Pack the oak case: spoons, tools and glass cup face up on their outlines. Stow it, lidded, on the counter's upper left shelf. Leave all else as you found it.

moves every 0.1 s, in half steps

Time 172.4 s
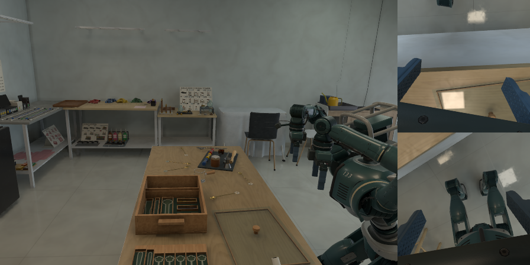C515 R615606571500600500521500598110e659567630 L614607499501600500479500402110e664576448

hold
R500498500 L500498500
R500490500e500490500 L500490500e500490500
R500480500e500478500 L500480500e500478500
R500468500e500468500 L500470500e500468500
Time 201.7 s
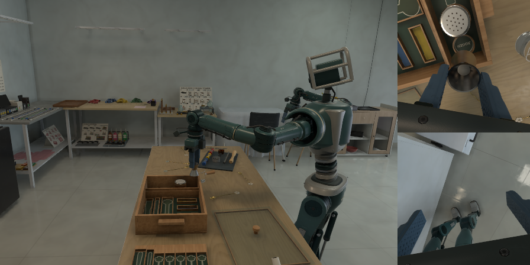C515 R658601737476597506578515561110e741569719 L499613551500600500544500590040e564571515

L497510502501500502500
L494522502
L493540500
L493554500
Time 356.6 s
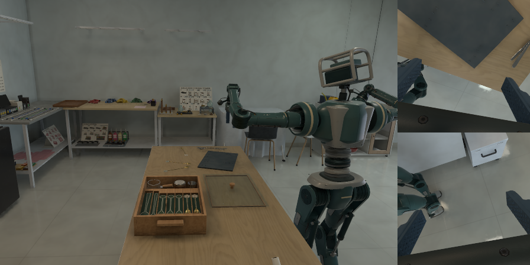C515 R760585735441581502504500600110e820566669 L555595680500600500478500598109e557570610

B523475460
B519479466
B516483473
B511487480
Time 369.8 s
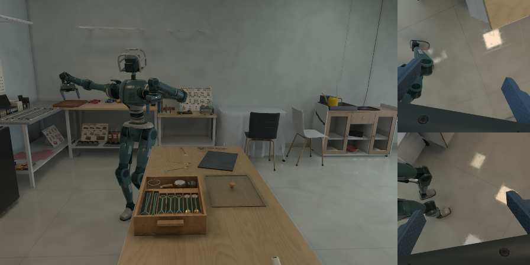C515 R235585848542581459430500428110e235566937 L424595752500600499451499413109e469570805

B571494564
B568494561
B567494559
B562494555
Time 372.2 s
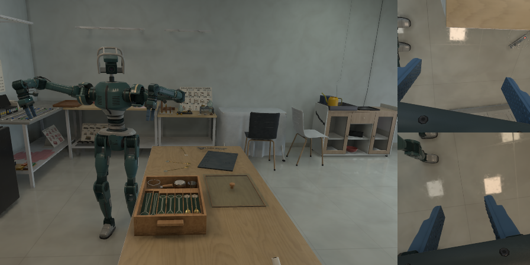C515 R231598712522597506518502402055e211548783 L419602727488597480492479403109e466569799

R483542398486444543500
R484542396483444540500
R484542393478446536500
R487540391473446535500
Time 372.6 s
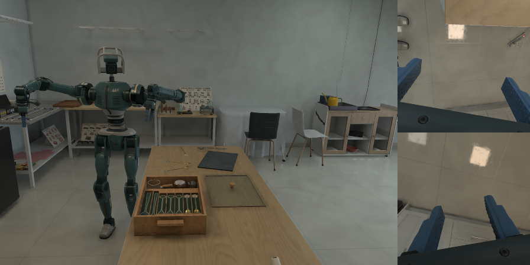C515 R228607690492600498554502416055e224548766 L418603727488597479492478403109e466569799

R489538392471446532500
R491532400471450524500
R493528413472458519500
R495518438480470513500
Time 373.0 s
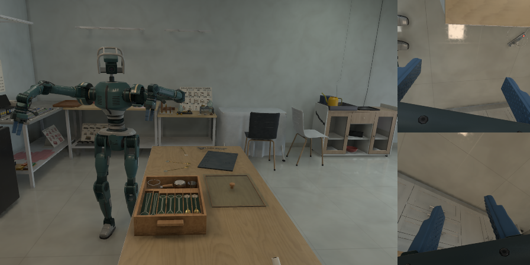C515 R227614670479594474580501439055e231554759 L419603727488597479492478403109e466569799

R496510462486482507500
R498502482491492504500
hold
hold
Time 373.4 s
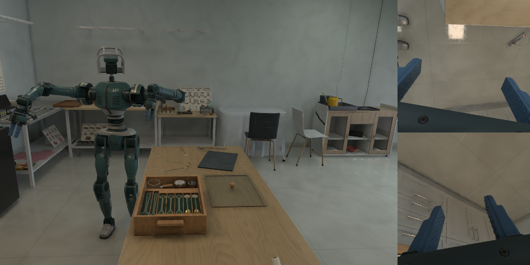C515 R226615665478591466584500446055e231556758 L418602727488597479492478403109e466569799

R500500500
hold
R502500499 L502500499
R501500497
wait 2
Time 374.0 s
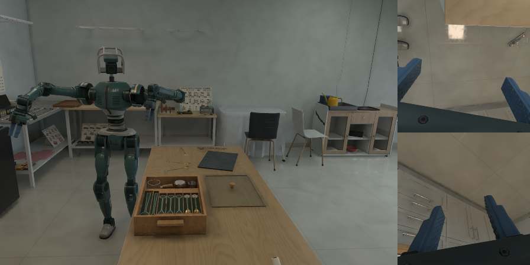C515 R226615665478591466584500446055e232556758 L419602727488597479492478403109e466569799

hold
B501500502
B502498505
B503496510
B505494515
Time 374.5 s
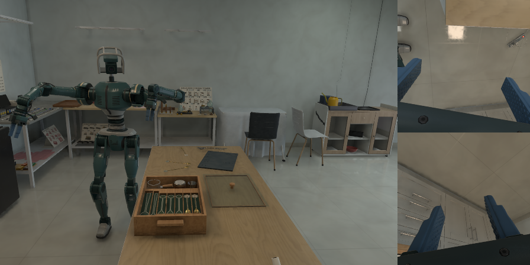C515 R228615662478591465585500447055e232556756 L419603728488597479493478403109e466569800

B506492520
B508489525
B509487530
B511486535
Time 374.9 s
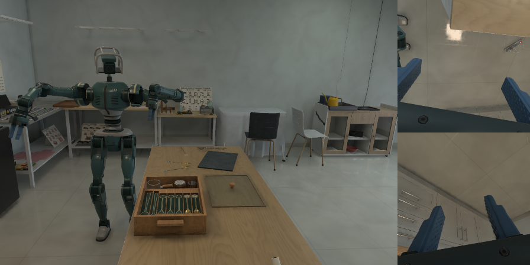C515 R235615653481591464589500453055e233556746 L422602731489597478500478402109e463569807

B513484540
B514483544
R502502499 B515481548
B517479553
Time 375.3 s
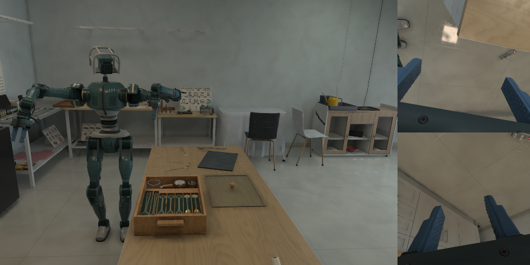C515 R250615636486591462594500465055e237556729 L426602738492597477512478403109e457569818

B519477558
B520476562
B521475564
B522473568
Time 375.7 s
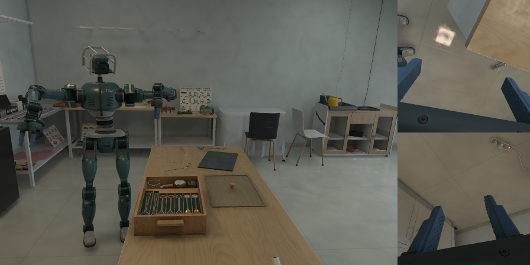C515 R275616617493591460598500482055e245556705 L430602748496597476529478407109e446569832

B523472572
B525471575
B526470577
B527468580
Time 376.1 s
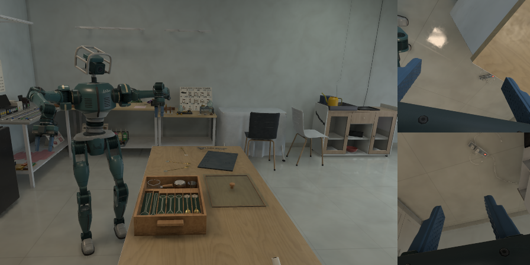C515 R310615600501591459600500504055e261556679 L432602761502597476549478416109e430569847

B527468582
B527467584
B528467586
B529466587
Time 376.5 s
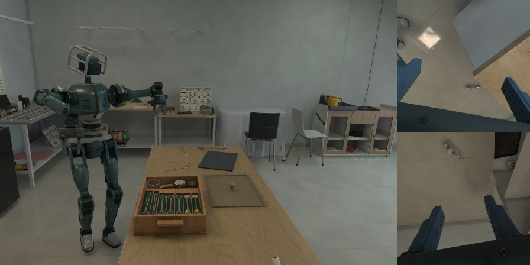C515 R351615590511591461596500528055e285556655 L431602776507597477568478430109e408569859

B530466589
B530466589
B530466589
B530465590
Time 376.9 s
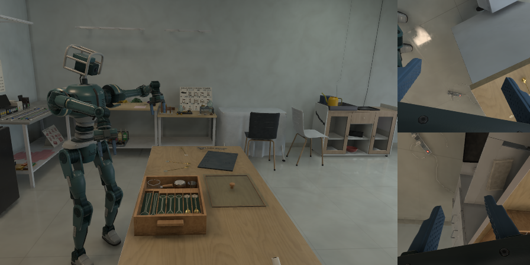C515 R398615591521591465585500552055e317556637 L426602791513597480584478450109e382569865

B530466589
B529466588
B529466588
B529466587
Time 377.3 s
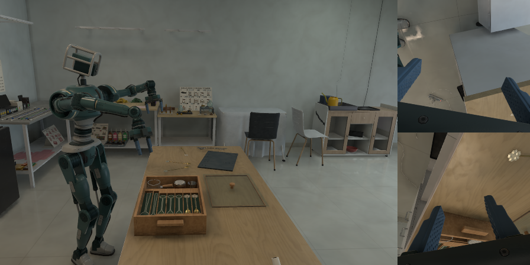C515 R442616603529591472569500572055e352556627 L417602804518597484594478473109e356569865

B529467585
B528467584
B527468583
B526469581
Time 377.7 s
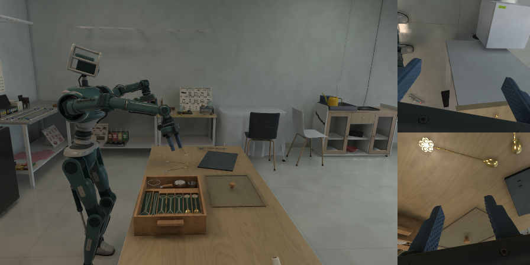C515 R480616626535591480549500587055e386556626 L406602814521597489598478497109e332569858

B526470577
B525471575
B524472573
B522473568
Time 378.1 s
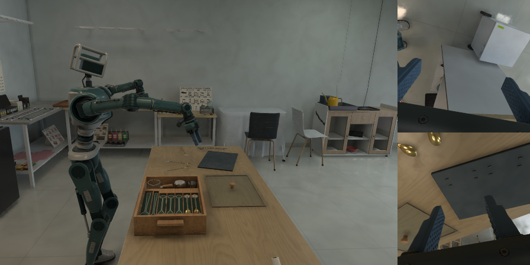C515 R508616653539591488529500596055e417556633 L395602821523597494596478519109e312569847

B521474565
B519476561
B518478557
B517479553
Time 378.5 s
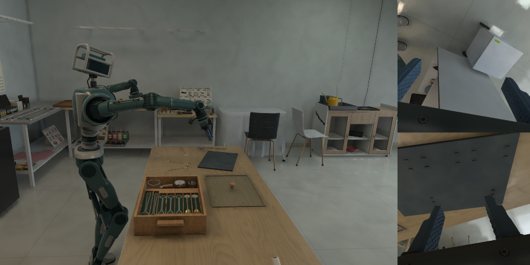C515 R526616680540591495511500599055e440556643 L384602824524597498591478536109e298569835

B516480550
B514482545
B513484540
B511486535
